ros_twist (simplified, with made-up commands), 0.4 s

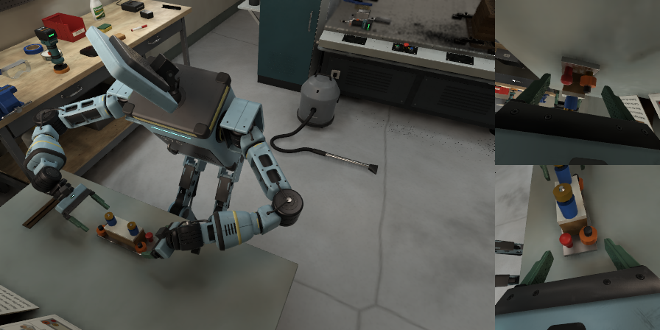R 499 -143 60, 0 77 -64, 100 0 -1, 94. L 499 111 60, 0 -76 -65, 100 0 1, 94. Base. Camera 895 610 994, -65 -27 -71, -39 92 1

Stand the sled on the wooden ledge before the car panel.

right_twist: {linear: {x: 0.000, y: 0.020, z: -0.065}, angular: {x: 0.00, y: 0.00, z: 0.00}}
right_gripper: {position: 0.091}
left_twist: {linear: {x: 0.002, y: -0.022, z: -0.067}, angular: {x: 0.00, y: 0.00, z: 0.00}}
left_gripper: {position: 0.091}
cmd_vel: {linear: {x: 0.000, y: 0.000}, angular: {z: 0.000}}
